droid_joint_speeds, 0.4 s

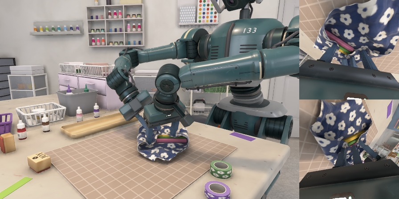R joints 79 40 -95 87 -57 63 -14, 455 -80 42, -24 61 -75, -67 46 58, 18. L joints 83 13 -97 74 -70 70 125, 460 -45 29, -25 -35 -90, 93 -36 -11, 72. Torso joints 273. Base. Camera 889 361 271, -67 -71 -21, -73 68 -1

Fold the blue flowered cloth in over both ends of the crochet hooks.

[0.15, 0.14, 0.06, 0.02, -0.03, 0.35, -0.31, 0.83, 0.00, 0.00, 0.00, -0.02, 0.02, 0.02, -0.01, 0.35, 0.000, 0.000, 0.000, 0.000]
